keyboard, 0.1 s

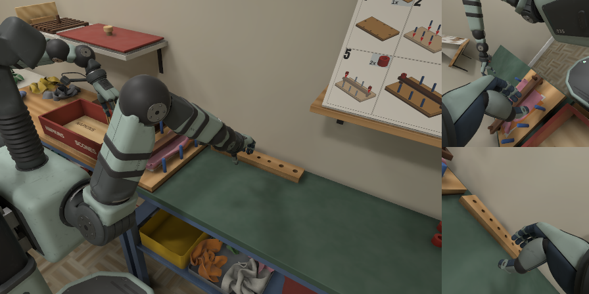R 75 589 780, 13 97 20, 52 -24 82, 46, tips 13 10 105, 18 68 105, 4 69 105, -10 69 102. L -357 499 875, 0 100 -1, -84 0 55, 20, tips 13 -22 105, 17 -56 105, 4 -55 105, -10 -56 102. Base. Camera 694, 1 58 81, 100 -2 0

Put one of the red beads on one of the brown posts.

R> d10 f3 s4 e3 x1 L> x1
